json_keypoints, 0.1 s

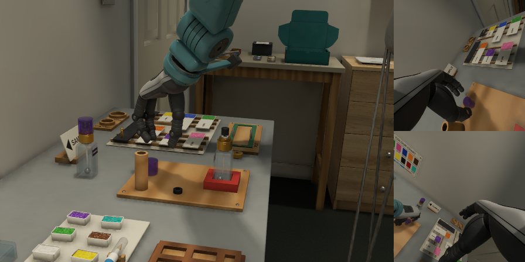R 470 -21 361, 0 0 -100, 100 0 0, 96, tips 15 -12 123, 21 106 124, 4 106 125. L 515 123 82, -1 0 -100, -94 34 1, 39, tips 15 -20 124, 23 -74 126, 7 -74 125. Camera 223 833 332, 29 -91 -29, -95 -31 4
{"right": {"points": [469.6, -21.3, 480.7, 411.5, -21.3, 360.7, 527.5, -21.3, 360.7], "thumb": [15.0, -12.0, 123.1], "index": [21.2, 105.6, 124.3], "middle": [4.0, 106.3, 125.3]}, "left": {"points": [515.6, 122.8, 201.7, 486.7, 133.1, 82.0, 542.5, 112.9, 81.5], "thumb": [15.2, -19.7, 124.4], "index": [23.4, -74.5, 125.8], "middle": [6.7, -73.7, 125.0]}}

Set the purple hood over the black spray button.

{"right": {"points": [469.1, -21.0, 480.5, 411.1, -21.0, 360.6, 527.1, -21.0, 360.5]}, "left": {"points": [530.8, 125.4, 184.7, 502.4, 135.6, 64.9, 558.6, 116.4, 64.6], "thumb": [15.7, -20.0, 124.4], "index": [23.3, -74.5, 125.8], "middle": [6.8, -73.7, 124.9]}}
